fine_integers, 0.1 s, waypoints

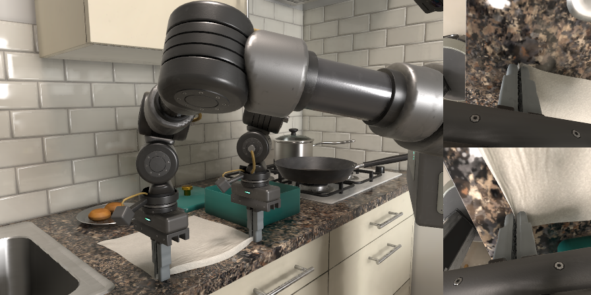R 447 101 13, 0 0 -100, 93 -37 0, 2. L 545 333 13, 1 -1 -100, 93 -38 1, 2. Camera 181 844 324, 42 -90 -13, -91 -42 -2
44731,10134,1316,26018,17543,-28,225,54545,33313,1314,25979,17509,60,204

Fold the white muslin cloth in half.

47389,9164,4316,26026,17549,-82,488,57204,32343,4314,26047,17506,58,317
